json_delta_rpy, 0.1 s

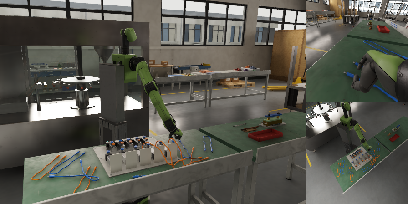R 80 -542 885, 15 44 -88, 92 -39 -4, 9, tips 18 30 106, 18 64 108, 6 43 74, -10 40 66. Base. Camera -1326 -1681 1629, 69 68 -24, 70 -71 1

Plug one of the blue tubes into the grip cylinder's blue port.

{"arm": {"position": {"x": 0.4, "y": -0.4, "z": -0.3}, "grip": 0.10}}
